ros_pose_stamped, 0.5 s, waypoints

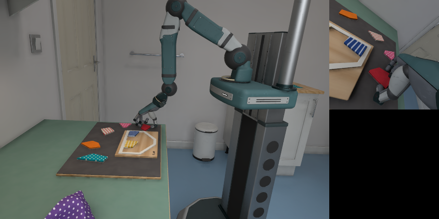R 443 -125 9, -1 9 -100, 89 -46 -5, 31, tips 16 15 108, 16 79 108, 6 44 74. Base. Camera 597 912 434, -22 -93 -29, -98 22 5
pose: {position: {x: 0.4429, y: -0.1254, z: 0.0087}, orientation: {x: -0.854, y: -0.518, z: -0.020, w: 0.042}}
gripper: {position: 0.0311}
thumb: {thumb_x: 0.0160, thumb_y: 0.0149, thumb_z: 0.1077}
index: {index_x: 0.0157, index_y: 0.0785, index_z: 0.1081}
middle: {middle_x: 0.0061, middle_y: 0.0436, middle_z: 0.0738}
base: {forward: 0.0000, left: 0.0000, turn_left: 0.000}

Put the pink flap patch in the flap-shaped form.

pose: {position: {x: 0.4426, y: -0.1264, z: 0.0084}, orientation: {x: -0.854, y: -0.519, z: -0.030, w: 0.028}}
gripper: {position: 0.0085}
thumb: {thumb_x: 0.0170, thumb_y: 0.0226, thumb_z: 0.1061}
index: {index_x: 0.0174, index_y: 0.0689, index_z: 0.1072}
middle: {middle_x: 0.0062, middle_y: 0.0441, middle_z: 0.0732}
